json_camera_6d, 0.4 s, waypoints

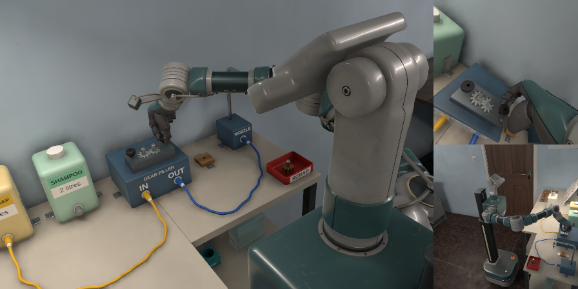R -148 -21 1053, 8 83 55, -54 -42 73, 18, tips 14 28 124, 24 60 125, 6 61 125, -10 43 56, -22 42 51. Base. Camera 1491, -7 -84 -54
{"arm": {"position": [-0.148, -0.021, 1.053], "rotation": [-0.835, 0.355, -0.420, -0.544, -0.422, 0.725], "gripper": 0.018, "thumb": [0.014, 0.028, 0.124], "index": [0.024, 0.060, 0.125], "middle": [0.006, 0.061, 0.125], "ring": [-0.010, 0.043, 0.056], "little": [-0.022, 0.042, 0.051]}, "base": [0.000, 0.000, 0.000]}

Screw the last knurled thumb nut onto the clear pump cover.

{"arm": {"position": [-0.148, -0.020, 1.053], "rotation": [-0.834, 0.357, -0.421, -0.546, -0.419, 0.726], "gripper": 0.003, "thumb": [0.018, 0.044, 0.120], "index": [0.022, 0.052, 0.122], "middle": [0.006, 0.053, 0.122], "ring": [-0.010, 0.043, 0.056], "little": [-0.021, 0.041, 0.052]}, "base": [0.000, 0.000, 0.000]}
